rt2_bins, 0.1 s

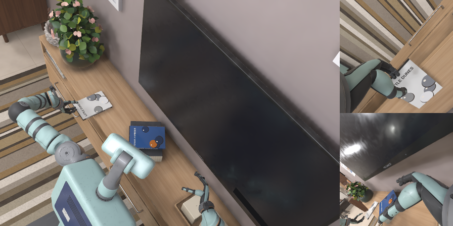R 504 -91 862, -29 95 -9, 95 28 -13, 81, tips 13 -10 103, 18 89 104, 3 90 105. L 331 689 625, 94 -4 -33, 33 0 94, 34, tips 12 -17 104, 17 -62 105, 4 -64 105. Camera -53 -442 2176, 42 42 -80, 81 -58 12

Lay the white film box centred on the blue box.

0 128 128 128 128 128 128 0 128 128 128 128 128 128 128 128 128 124 129 120 127 115 124 152 128 128 128 128 128 128 128 128 128
